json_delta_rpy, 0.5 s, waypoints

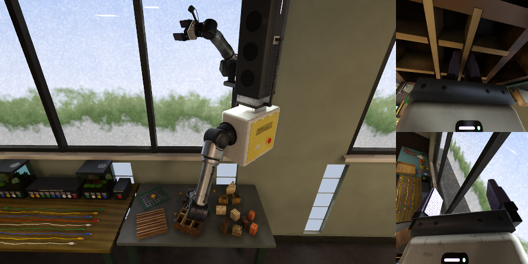R 400 175 1212, 90 44 -1, 36 -72 59, 94. L 211 256 53, 0 0 -100, 48 -88 0, 14. Base. Camera -566 891 1189, 67 -59 -44, -66 -75 0

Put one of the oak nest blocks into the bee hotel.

{"left": {"position": {"x": -0.9, "y": -0.7, "z": 29.3}, "rotation": {"roll": -0.1, "pitch": 0.0, "yaw": -0.3}, "grip": 0.16}}
